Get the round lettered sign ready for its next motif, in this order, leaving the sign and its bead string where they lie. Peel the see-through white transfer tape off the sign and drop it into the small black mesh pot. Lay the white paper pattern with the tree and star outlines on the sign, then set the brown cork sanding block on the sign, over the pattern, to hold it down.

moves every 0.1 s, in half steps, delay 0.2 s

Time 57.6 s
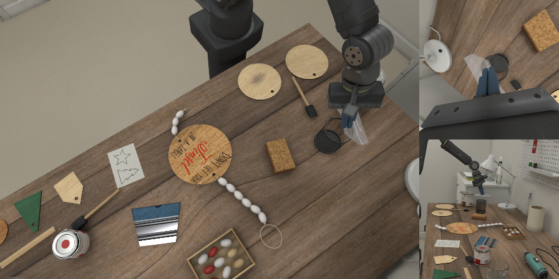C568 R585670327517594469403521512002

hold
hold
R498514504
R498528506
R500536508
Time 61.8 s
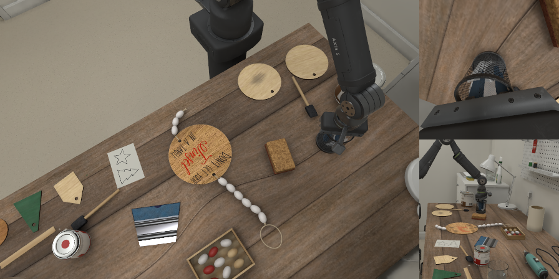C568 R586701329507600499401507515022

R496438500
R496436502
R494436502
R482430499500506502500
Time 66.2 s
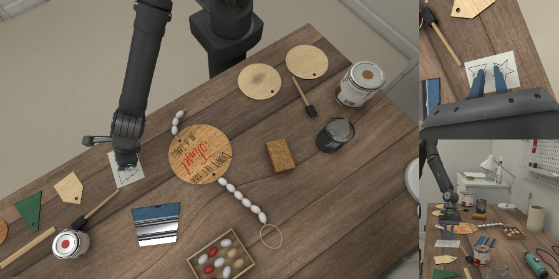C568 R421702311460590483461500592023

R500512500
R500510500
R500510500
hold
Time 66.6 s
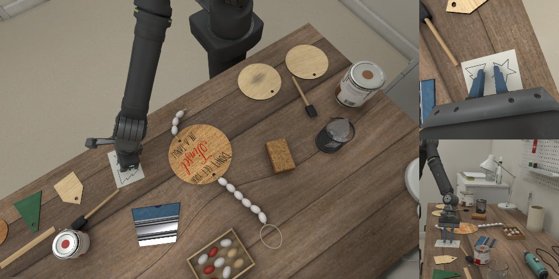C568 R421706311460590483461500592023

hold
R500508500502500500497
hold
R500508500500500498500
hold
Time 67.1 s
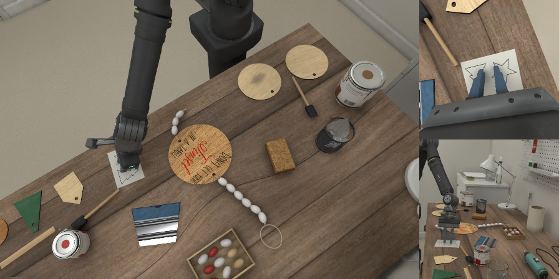C568 R421706311460590483461500592023

R500508502500500500497
hold
R500508502502500500497
hold
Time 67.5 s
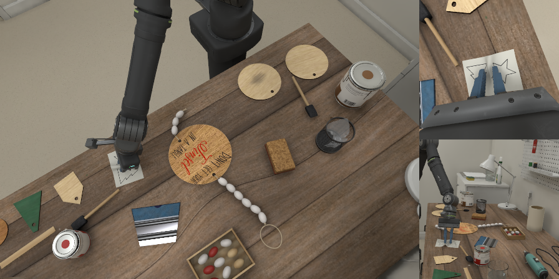C568 R421706311460590482461500592017

R500508502500500498497
hold
R500508502502500500497
R500508502502500500500
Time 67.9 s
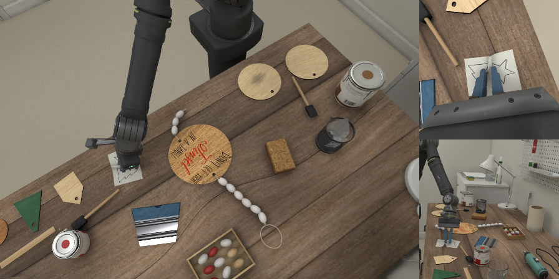C568 R421706311460590482461501592012

R500508502500500500497
hold
hold
hold
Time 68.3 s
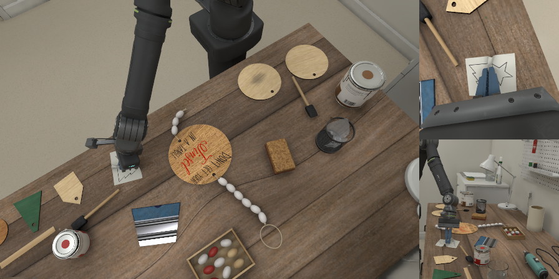C568 R421706311460590482461501592003

R502488500
R504466500
R512440503500500500497
R524428505
R548426508
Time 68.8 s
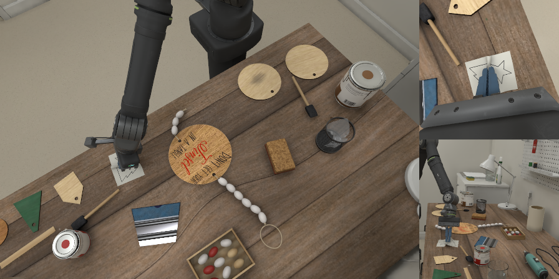C568 R422703311460590482461500592002

R568436509502502498508
R589456514
R597478514
R601492517500500500500
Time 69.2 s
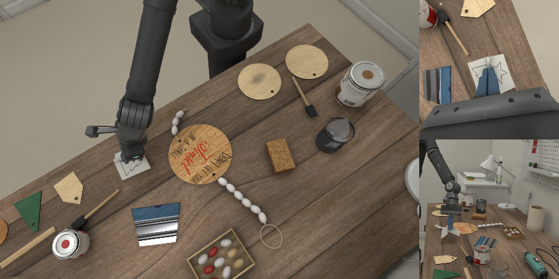C568 R429689312460590482461500592002

R603496517
R605498517
R605500515
R597510514
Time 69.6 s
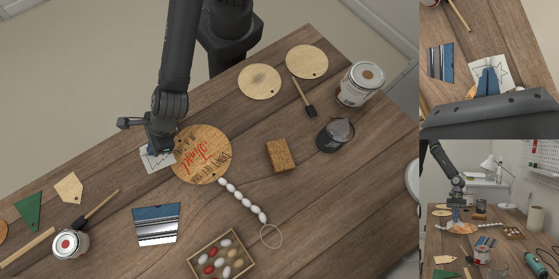C568 R452685316460590483461500592002

R593522514
R574542511
R554556508500502500500
R530560505
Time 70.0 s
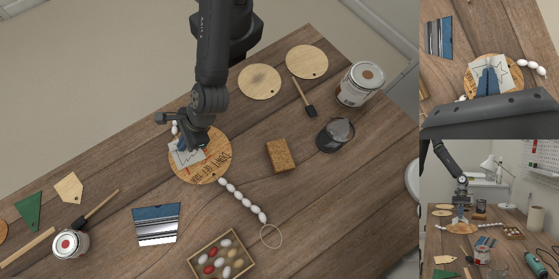C568 R473687319460590483461500592002

R516554503
R506544500
R502536500
R500526500
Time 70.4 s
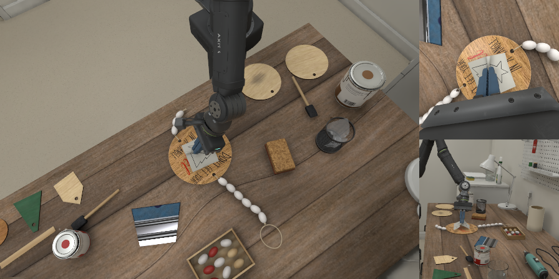C568 R481698320459590483462500593002

R500516500
hold
R500502500
hold
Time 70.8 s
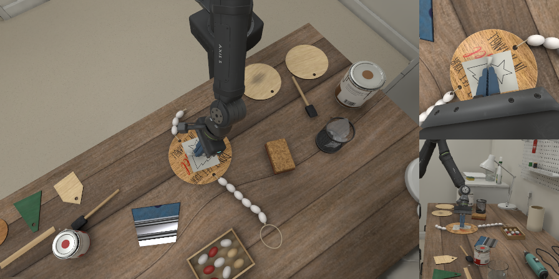C568 R482704320459590483462500593002

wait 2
R500500500500500498521
hold
R500500500500500500500
R500502500
hold
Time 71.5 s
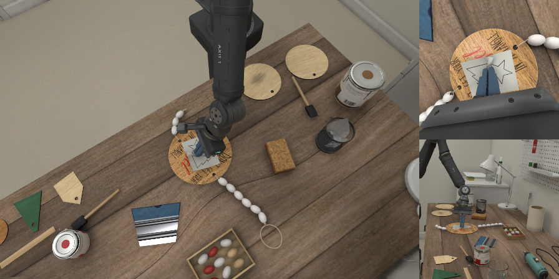C568 R481704320460590483462500593002

hold
R500486500
R500464500
R500452500
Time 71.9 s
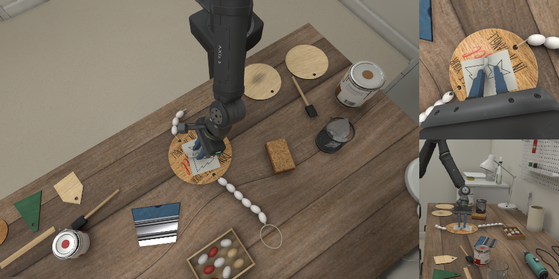C568 R481704320460590483462500593023

R500456500
R500468500
hold
hold
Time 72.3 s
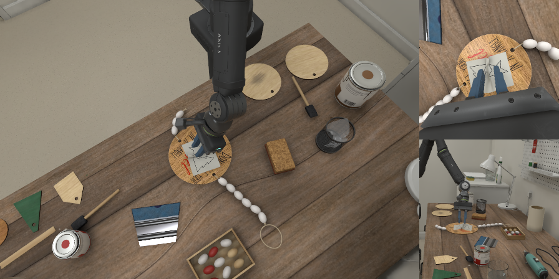C568 R482696320460590483462500593023

hold
R510484498494510494540
R522468499487524487540
R540454498479536479540
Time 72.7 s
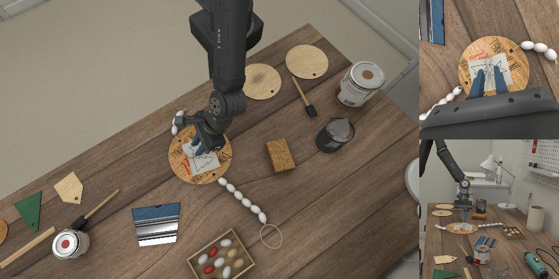C568 R481694320460590483462500593023

R554454496475546475540
R566460495475550473540
R576468495477552469540
R584480494479552469524
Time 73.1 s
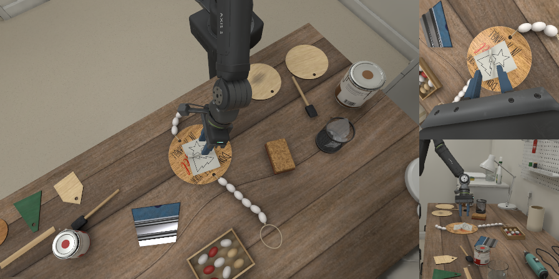C568 R489686319467592479486517598046

R588490494479552469500
R594494494481552467500
R592496494484550465500
R596496492484550465500
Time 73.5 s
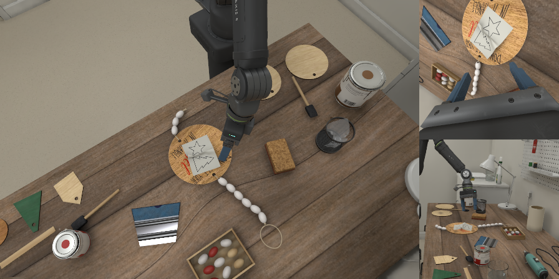C568 R504681318477594475523530593088

R596498494486550465500
R598504495490552463500
R592512494492552464500
R574524495492550464500
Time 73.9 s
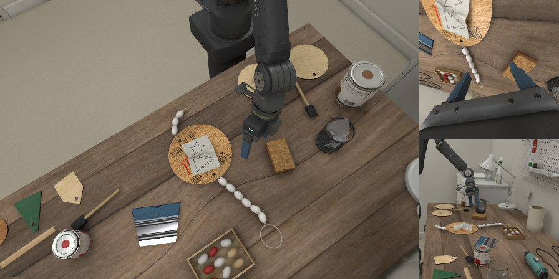C568 R526680317491594468566529569088

R556534497494548464500
R540548496495542468500
R528556497497532474500
R516550499499518484500
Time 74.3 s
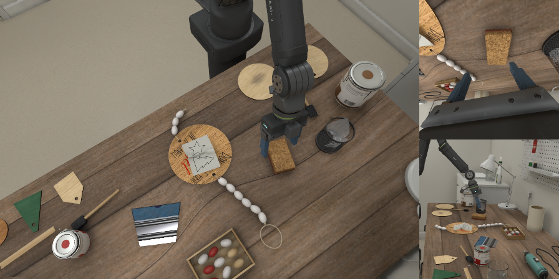C568 R541684316502593464590514542088

R508540500
R502522500
hold
hold
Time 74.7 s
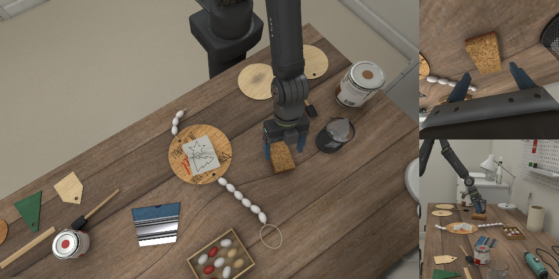C568 R547695315509592462597500522088

hold
R500510502
R498520504
R498526504500498500500
R498524504
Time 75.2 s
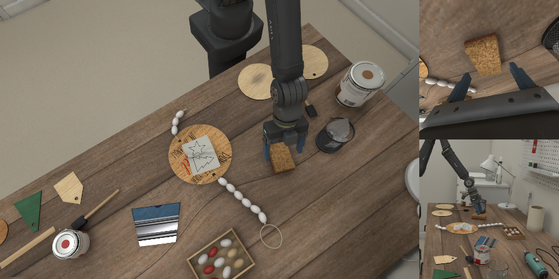C568 R547696315509592462597500523088

R500524502
R498520504500498500500
R500512502
hold
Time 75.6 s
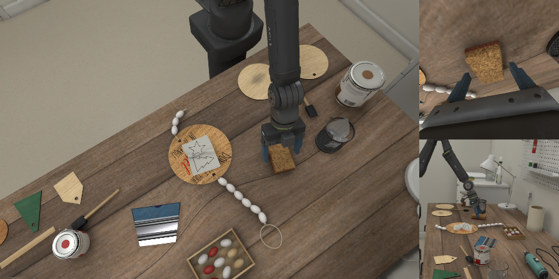C568 R546702316510592462597500524088

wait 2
R500500500500500500460
R500500500500500500460
R500500500500500500460
hold
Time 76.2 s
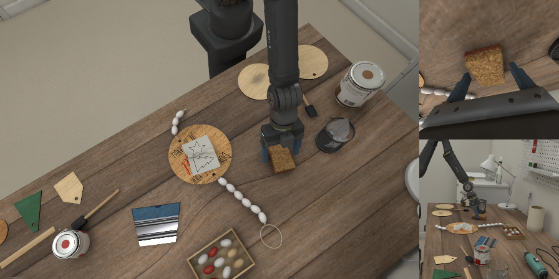C568 R546703316510592462597500525088

R500500500500500500460
R500500500500500500490
R500500500500500500490
R500500500500500500490
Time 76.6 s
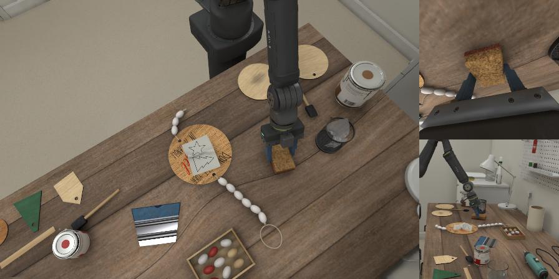C568 R546703316510592462597500525063

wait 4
R496476500
R490450500
R474428499500498500500
R456422498500496500500
R428432499500494500500
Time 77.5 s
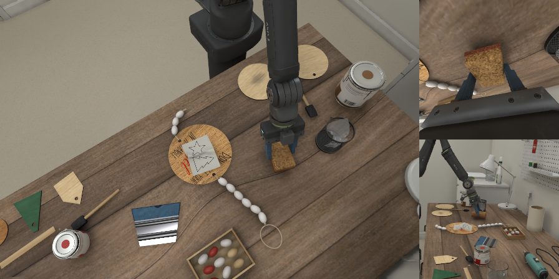C568 R545697316510592462597500525063

R408456498500494500500
R394478497500494500500
R390490497500496502500
R388498497500496502500
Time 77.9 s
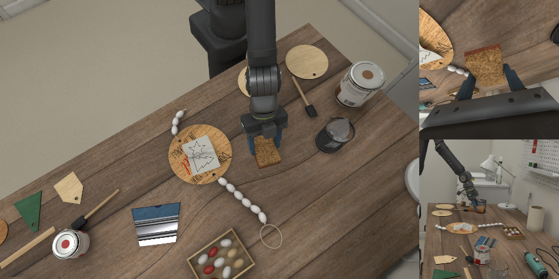C568 R532685316512592462596499528063

R388498495500496502500
R388502497500494502500
R392506497
R402524498500496500500
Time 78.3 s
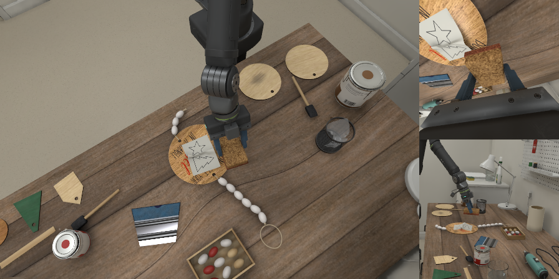C568 R506683315513592463595500532063

R422540496500494500500
R446552498
R470552499500498502500
R488548499
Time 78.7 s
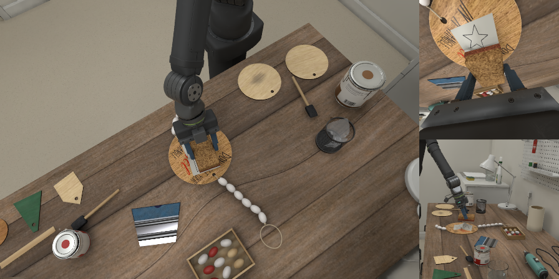C568 R487689315515592463593499536063

R494542500
R500530502
R500520502
R500514500
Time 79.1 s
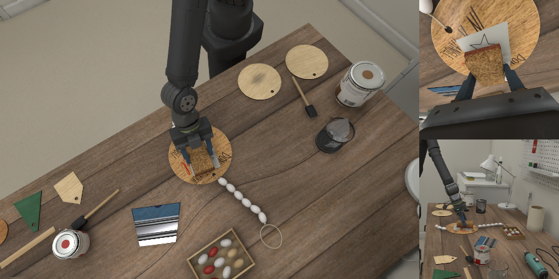C568 R484699315514592463593500536063

R500514500
R502512502
hold
hold
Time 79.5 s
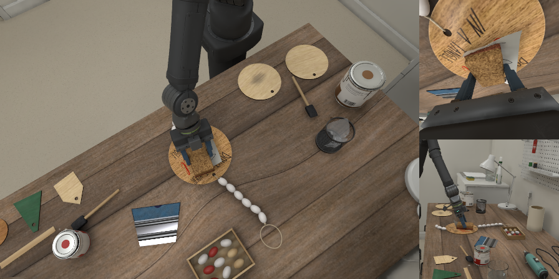C568 R484701315514592463593501536063

hold
hold
hold
R500500500500500500500
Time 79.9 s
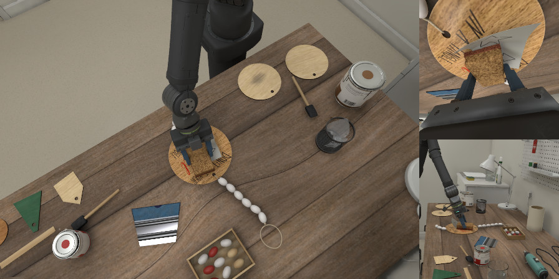C568 R484702315514592463593500536063

hold
hold
hold
R500500500500500500525
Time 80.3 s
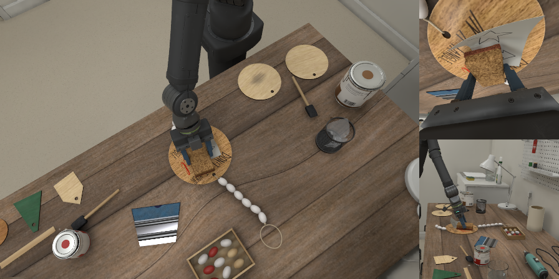C568 R484702315514592463593500536063

hold
hold
hold
hold
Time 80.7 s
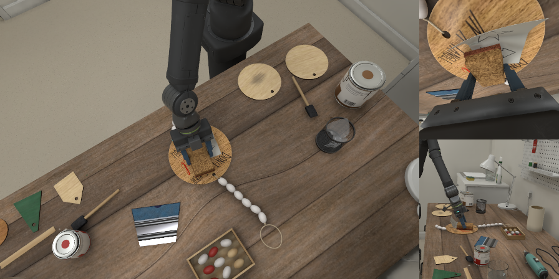C568 R484702315514592463593500536063

hold
hold
R500488500
R500468500
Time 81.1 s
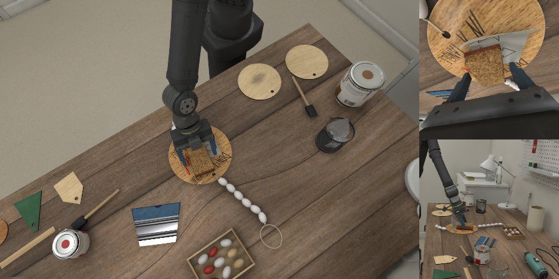C568 R484702315514592463593500536088

R502448502
R502434506502500500500
R503424512
R505414520
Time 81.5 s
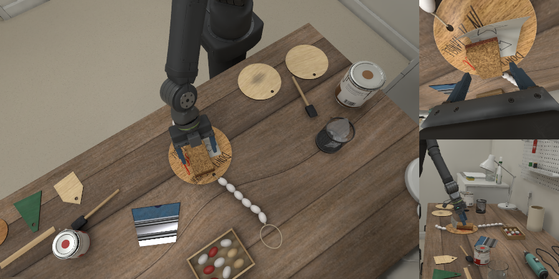C568 R484694315514592463593500536088

R507416526
R505424526
R503444518
R503456514
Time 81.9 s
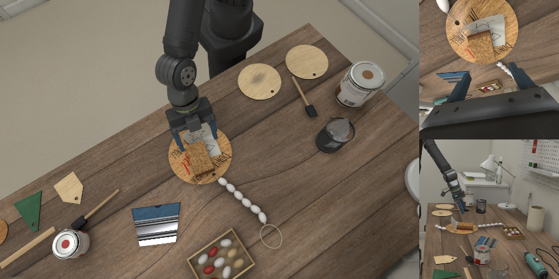C568 R485677320514592463593500536088

R502476506
hold
R500500500
hold
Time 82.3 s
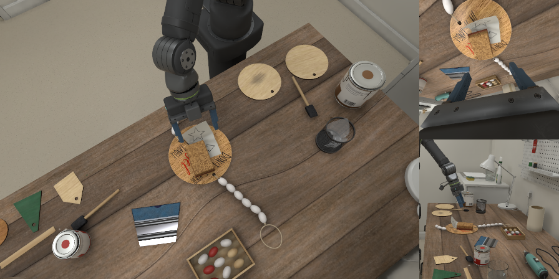C568 R486669322514592463593500536088

hold
R498514494
R497534486
R495558478
R493574472
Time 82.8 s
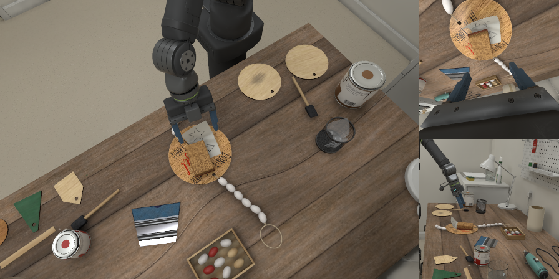C568 R486671321514592463593500536088

R493576472
R495568478
R497556486
R496544492
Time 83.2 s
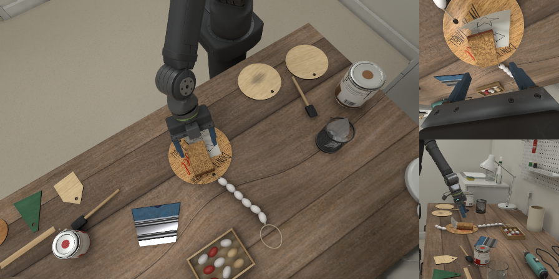C568 R484686316514592464593500536088

R498526498
hold
hold
R500502500
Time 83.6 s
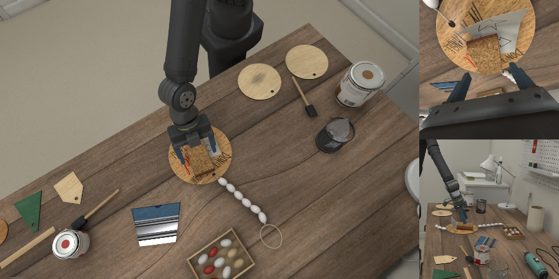C568 R484693314514592463593500536088

R500512500
R500520500
R500524500
R500524500
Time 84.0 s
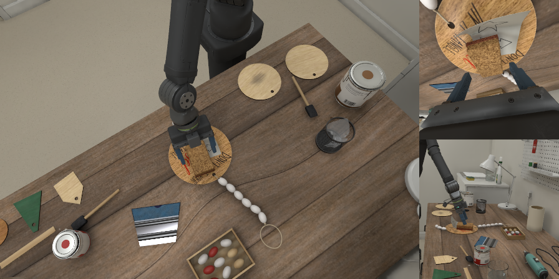C568 R484695314514592463593500536088

R500524500
R500520500
R500512500
hold
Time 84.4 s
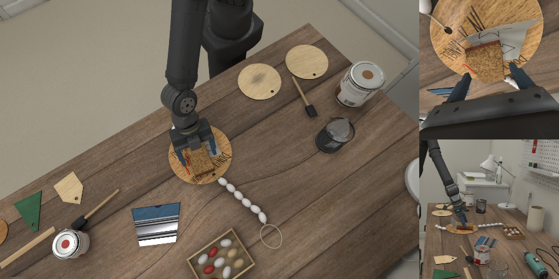C568 R484700314514592463593500536088

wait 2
R500500500500500500460
R500500500500500500460
R500500500500500500460
hold
R500500500500500500460
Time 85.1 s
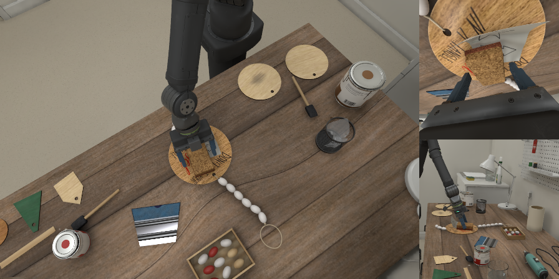C568 R484701314514592463593500536088

R500500500500500500490
R500500500500500500490
R500500500500500500490
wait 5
R500482500
R500462500
R500450502
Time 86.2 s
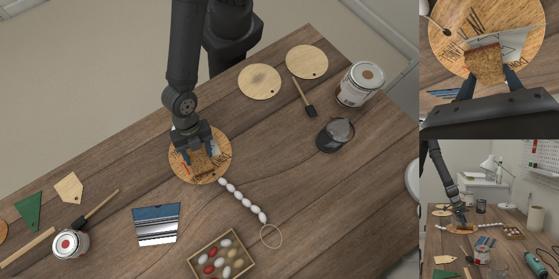C568 R484701314514592463593500536061

R500448500
R500456500
R500466500
R500480498
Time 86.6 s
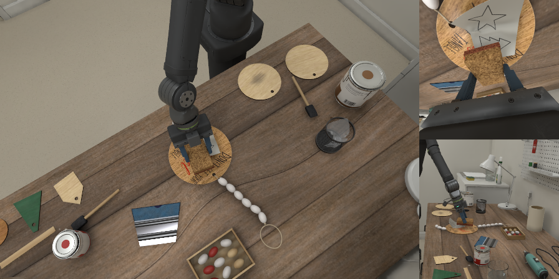C568 R484693315514592463593500536061

hold
hold
hold
R501496522
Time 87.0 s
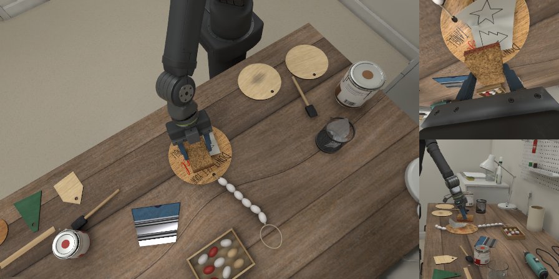C568 R484687314514592463593500536061

R500494542
R499496556
R499502558
R500504550
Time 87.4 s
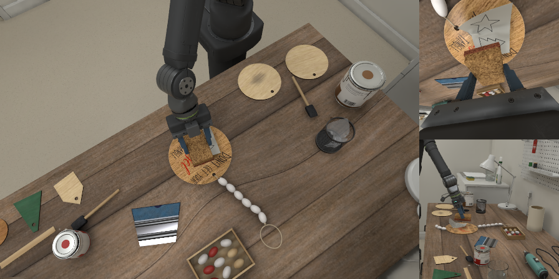C568 R484687319514592463593500536061

R500504536
R501504520
hold
R500500500
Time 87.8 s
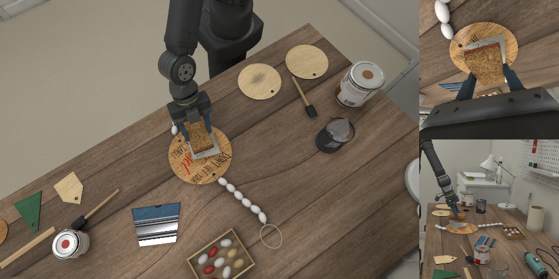C568 R484687329514592463593500536061

hold
R500502500
R500514500
R500526500
R500530500
